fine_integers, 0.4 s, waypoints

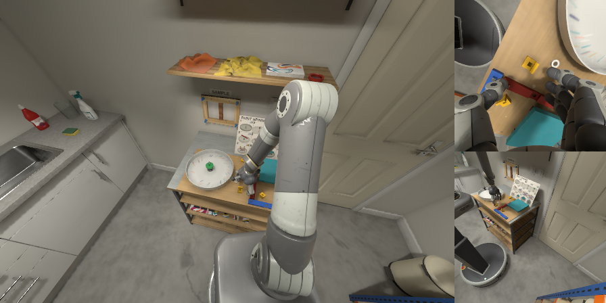R 487 -4 933, 12 2 -99, 97 20 12, 75, tips 0 -58 176, 30 40 178, 0 41 178, -30 44 178. Base. Camera 19 150 1760, 67 -6 -74, -9 -100 0
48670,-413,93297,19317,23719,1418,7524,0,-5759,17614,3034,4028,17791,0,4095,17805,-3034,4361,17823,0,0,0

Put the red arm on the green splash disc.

48569,-1341,92883,17313,25539,1255,4762,0,-3946,17606,3034,2925,17791,0,2993,17805,-3034,3160,17823,0,0,0
